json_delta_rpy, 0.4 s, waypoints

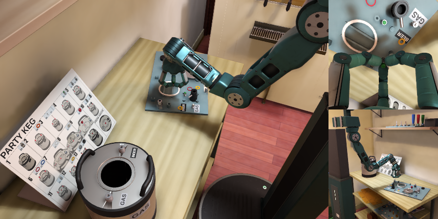R 459 -208 903, 0 -1 -100, -17 99 0, 8, tips 0 -12 136, 11 6 136, -11 6 136. Base. Camera 321 665 1705, 14 -67 -73, -98 -20 0

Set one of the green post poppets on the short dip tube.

{"arm": {"position": {"x": 87.8, "y": 130.9, "z": 56.0}, "rotation": {"roll": 0.6, "pitch": -0.3, "yaw": 26.8}, "grip": 0.00, "thumb": {"thumb_x": 0.0, "thumb_y": 2.2, "thumb_z": -1.2}, "index": {"index_x": -3.5, "index_y": -2.2, "index_z": -2.2}, "middle": {"middle_x": 3.5, "middle_y": -1.7, "middle_z": -2.1}}}
